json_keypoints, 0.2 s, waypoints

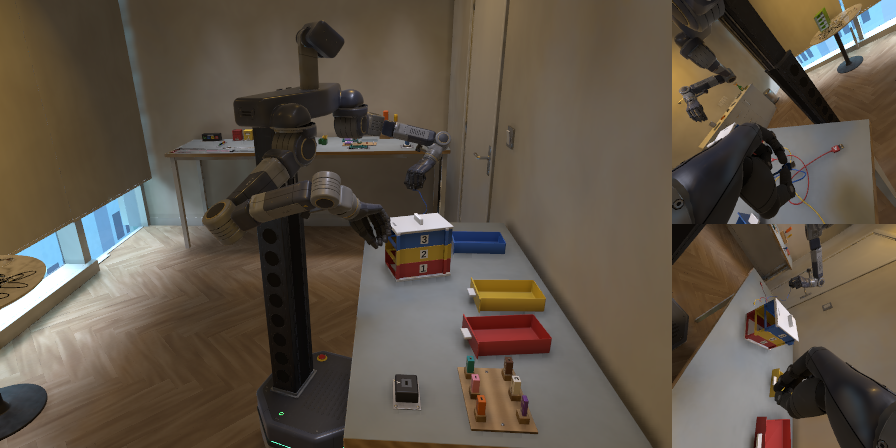R 359 -307 1093, 42 13 -90, -4 99 13, 0, tips 15 42 124, 21 51 126, 5 50 125, -12 51 122, -28 53 109. L 266 426 1009, -5 -18 -98, 51 84 -18, 1, tips 17 -34 107, 20 -55 108, 6 -45 63, -10 -43 56, -22 -42 51. Base. Camera 724 -1329 1570, -39 84 -36, 91 41 -4
{"right": {"points": [309.0, -323.1, 1200.6, 359.4, -317.0, 1091.4, 358.5, -297.2, 1094.0], "thumb": [14.7, 41.7, 123.7], "index": [21.5, 51.4, 125.7], "middle": [4.6, 49.6, 125.1], "ring": [-12.3, 51.2, 121.9], "little": [-28.0, 53.2, 108.9]}, "left": {"points": [272.1, 446.9, 1126.6, 271.4, 434.6, 1006.7, 260.5, 416.9, 1010.5], "thumb": [17.5, -34.0, 106.7], "index": [20.0, -55.1, 108.3], "middle": [6.4, -45.2, 62.6], "ring": [-9.9, -43.1, 55.9], "little": [-21.8, -41.7, 50.6]}, "base": [0.0, 0.0, 0.000]}

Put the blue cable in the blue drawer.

{"right": {"points": [308.8, -323.5, 1200.6, 359.2, -317.3, 1091.4, 358.3, -297.5, 1094.0], "thumb": [15.6, 44.3, 122.9], "index": [20.7, 48.1, 124.5], "middle": [4.6, 48.9, 124.7], "ring": [-12.3, 51.3, 121.9], "little": [-27.9, 54.0, 108.9]}, "left": {"points": [272.0, 447.9, 1150.4, 270.9, 431.4, 1031.1, 263.4, 413.3, 1035.3], "thumb": [19.3, -42.0, 102.7], "index": [20.6, -47.5, 103.8], "middle": [6.4, -45.2, 62.5], "ring": [-10.0, -43.2, 55.8], "little": [-21.4, -41.8, 50.4]}, "base": [0.0, -0.1, 0.000]}
